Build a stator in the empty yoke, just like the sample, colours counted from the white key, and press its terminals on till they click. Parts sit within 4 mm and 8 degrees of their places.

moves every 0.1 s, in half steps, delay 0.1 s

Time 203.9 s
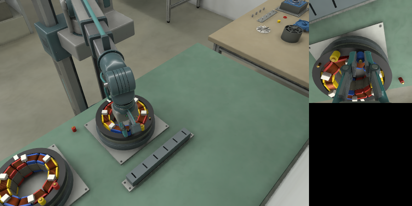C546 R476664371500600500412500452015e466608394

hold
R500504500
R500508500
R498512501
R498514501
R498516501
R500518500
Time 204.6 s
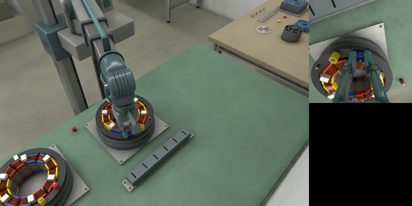C546 R476665371500600500412500452015e466609394

R500524500
R500524500
hold
R501502497
R500502500
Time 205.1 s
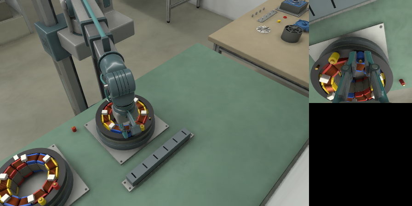C546 R476666371500600499412500452015e466610394

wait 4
R500500500500500500500
hold
hold
hold
R500500500500500500514
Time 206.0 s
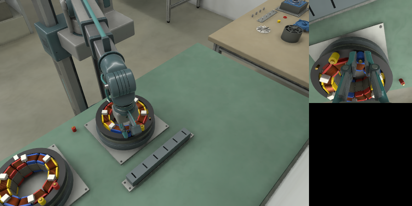C546 R476666371500600499412500452015e466610394

hold
hold
hold
hold
R498486501
R496468502502500499500
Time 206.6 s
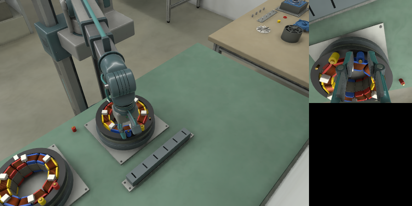C546 R476666371500600499412500452029e466610394

R477446507502498499500
R450432516502494499500
R416448529500490500500
R390480540500486500500
R372512545500484500500
